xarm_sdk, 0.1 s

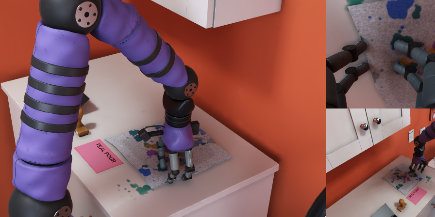R 418 72 16, 2 7 -100, 26 96 7, 37, tips 18 -26 146, 18 27 146, -18 27 146, -18 -27 146. Camera -149 -685 763, 49 70 -52, 83 -56 2
arm.set_servo_cartesian([418.1, 71.7, 16.2, 176.1, -0.1, 164.7])
arm.set_gripper_position(250)
arm.move_thumb(18.4, -26.4, 145.8)
arm.move_index(18.4, 26.7, 146.1)
arm.move_middle(-18.4, 26.7, 146.1)
arm.move_ring(-18.4, -26.6, 146.1)

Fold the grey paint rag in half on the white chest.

arm.set_servo_cartesian([417.5, 72.3, 14.0, 176.0, -0.2, 164.7])
arm.set_gripper_position(171)
arm.move_thumb(18.4, -20.9, 144.8)
arm.move_index(18.4, 17.7, 144.1)
arm.move_middle(-18.4, 17.7, 144.1)
arm.move_ring(-18.4, -17.6, 144.1)
